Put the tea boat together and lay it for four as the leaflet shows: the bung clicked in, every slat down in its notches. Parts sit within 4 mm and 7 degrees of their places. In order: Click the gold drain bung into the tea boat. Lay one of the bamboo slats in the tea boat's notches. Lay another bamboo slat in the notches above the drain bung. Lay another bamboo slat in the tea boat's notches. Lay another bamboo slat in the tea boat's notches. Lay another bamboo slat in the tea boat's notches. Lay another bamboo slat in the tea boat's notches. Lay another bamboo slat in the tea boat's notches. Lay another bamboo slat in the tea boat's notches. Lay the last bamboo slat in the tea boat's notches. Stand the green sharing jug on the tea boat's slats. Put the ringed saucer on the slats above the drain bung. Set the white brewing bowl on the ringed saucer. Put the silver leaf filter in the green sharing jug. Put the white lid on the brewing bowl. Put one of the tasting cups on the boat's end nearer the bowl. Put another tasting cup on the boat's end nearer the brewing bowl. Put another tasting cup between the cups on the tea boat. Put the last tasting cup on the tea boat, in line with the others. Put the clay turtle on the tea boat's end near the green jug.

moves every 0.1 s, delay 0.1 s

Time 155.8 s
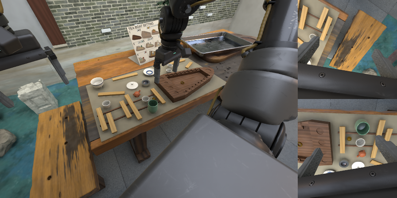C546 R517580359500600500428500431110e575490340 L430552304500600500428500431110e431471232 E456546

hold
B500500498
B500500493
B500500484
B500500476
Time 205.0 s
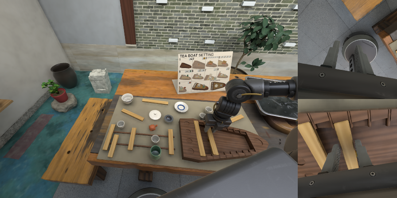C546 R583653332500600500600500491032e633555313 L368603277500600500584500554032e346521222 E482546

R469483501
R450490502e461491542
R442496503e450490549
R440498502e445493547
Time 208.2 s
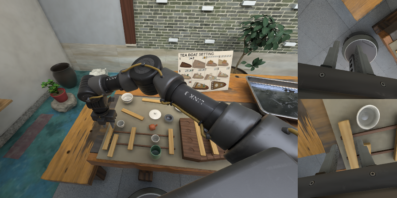C546 R442648336500600500600500491038e498556328 L368602277500600500584500554032e346521222 E481546

R501523494
R500521497e495511495
R500515500
R500509500
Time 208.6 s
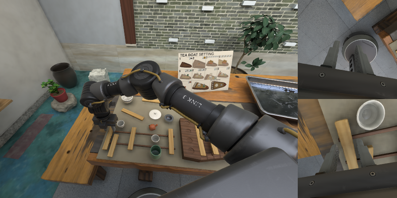C546 R442656334500600500600500491038e498561326 L368602277500600500584500554032e346521222 E481546

hold
R500501500
R501500501
R501500501500500500478
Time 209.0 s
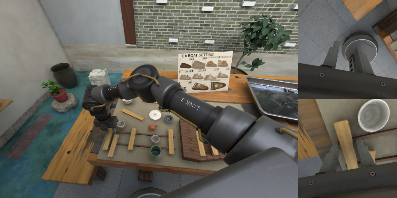C546 R442660334500600500600500491038e497563326 L368603277500600500584500554032e346521222 E481546

hold
R500500500
hold
R500496500
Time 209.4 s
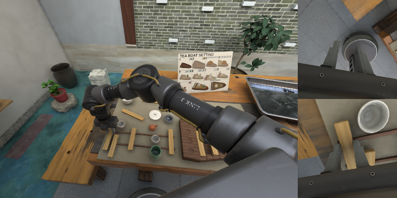C546 R443660335500600500600500491025e497563326 L368603277500600500584500554032e346521222 E481546

R500488500
R500478500
R500471499
R512470499
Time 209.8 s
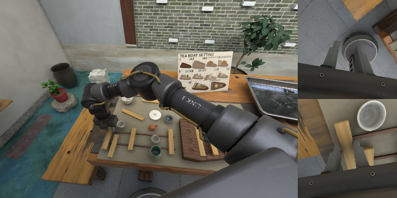C546 R443656334500600500600500491025e498560327 L368603277500600500584500554032e346521222 E482546

R532475498
R550483499
R559488498e553486531 Le500500499
R560490498e550480524
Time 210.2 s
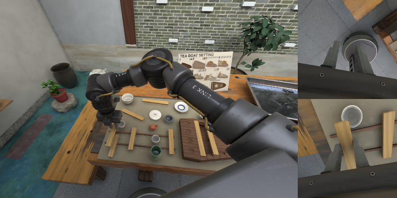C546 R453646334500600501600500491025e510553335 L368604277500600500584499554032e346521222 E482546

R560491497e551479521
R560491497e551484517
R560492497
R561493497
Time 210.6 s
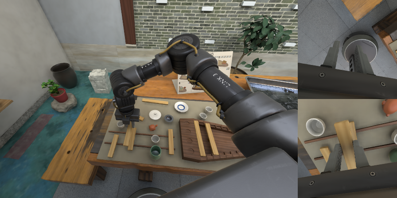C546 R476642333499600501600501491025e530546344 L368603277500600500584500554032e346521222 E481546

R561494497
R561496497
R561498497
R560499497e556495499
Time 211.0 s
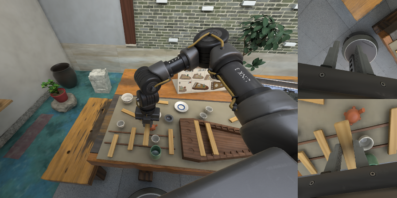C546 R496639332499600500600501491025e552543348 L368602277500600500584500554032e346521222 E481546

R560500497
R560501497
R561503497
R560504498
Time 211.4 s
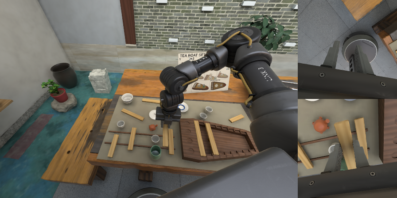C546 R523639331499600500600501491025e575542347 L368603277500600500584500554032e346521222 E481546

R560505498
R560505497e562505473
R560505497e564507467
R559504497e561509462
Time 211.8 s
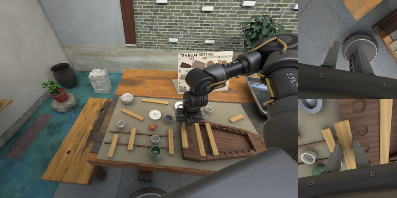C546 R546641330500600500600500491025e600545339 L368603277500600500584500554032e346521222 E481546

R560504497
R560505497
R559505498
R559504498
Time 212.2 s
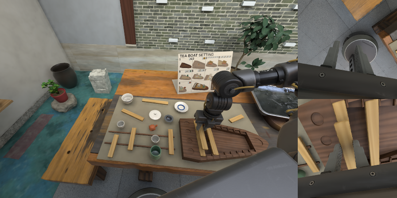C546 R570643329499600500600501491025e625549322 L368603277500600500584500554032e346521222 E481546

R560504497
R552506497
R541511498
R525511499
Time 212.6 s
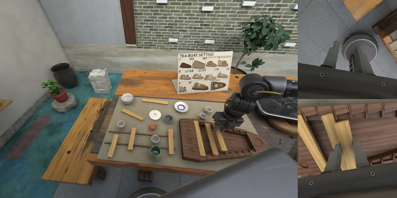C546 R590645328499600500600501491025e641553300 L368603277500600500584500554032e346521222 E482546

R511506500
R502501500
hold
hold
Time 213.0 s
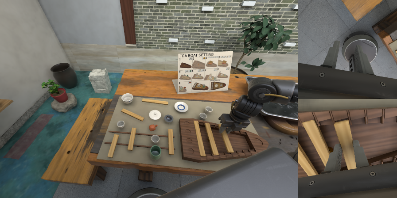C546 R599648328500600500600500491025e644555295 L368603277500600500584500554032e346521222 E481546

R500500500
hold
R500503501
R500508501
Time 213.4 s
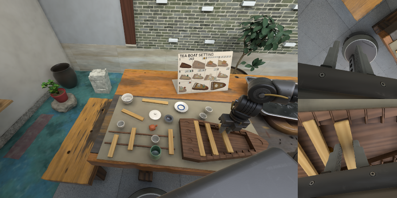C546 R599648328500600500600500491025e644555295 L368603277500600500584500554032e346521222 E481546

R500511501
R500511500
R500508501501499500500
R500506500
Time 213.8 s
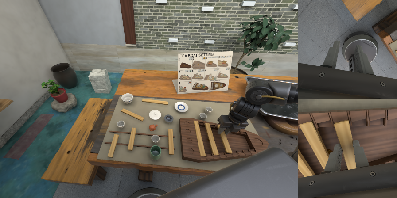C546 R599651328500600500600500491025e643555297 L368603277500600500584500554032e346521222 E482546

R499505500
hold
R500503501500500500510
R500501500500500500507
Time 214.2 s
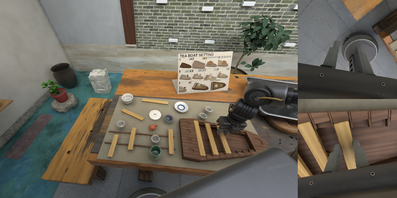C546 R599653328500600500600500492025e643556298 L368603277500600500584500554032e346521222 E482546

hold
hold
R500494501
R501484500
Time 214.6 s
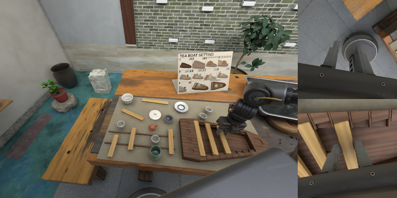C546 R599654328500600500600500492032e642556298 L368603277500600500584500554032e346521222 E481546

R494480505501504500506
R483484514500511500500
R473491524500517500500
R468496528500519500500
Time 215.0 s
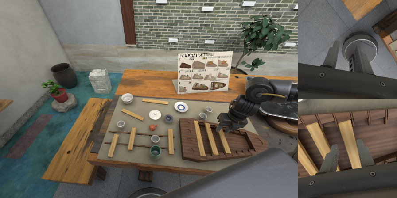C546 R596648331500600500599500486038e642554299 L368603277500600500584500554032e346521222 E481546

R467499528500519500500
R468499527500519500500
R469499527500520500500
R469500527500520500500
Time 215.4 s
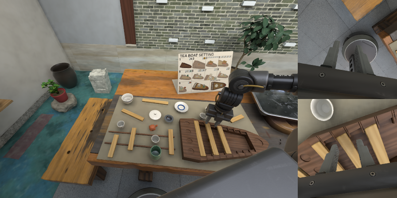C546 R584647341500600500592500461038e632552314 L368603277500600500584500554032e346521222 E482546

R468500528500520500500
R468500528500520500500e469496529
R468499527500519500500e469497527
R468499527500519500500e467496526
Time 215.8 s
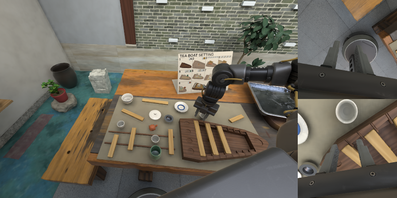C546 R573647351500600500580500440038e620552326 L368603277500600500584500554032e346521222 E481546

R469499527500519500500
R469500527500520500500
R469500527501520500500
R468499527501520500500
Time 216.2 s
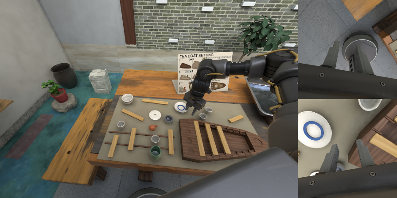C546 R561647361500600500562500421038e607552336 L368604277500600500584500554032e346522222 E481546

R469499527501519500500
R468499528500519500500
R469500527500519500500
R468500528500520500500
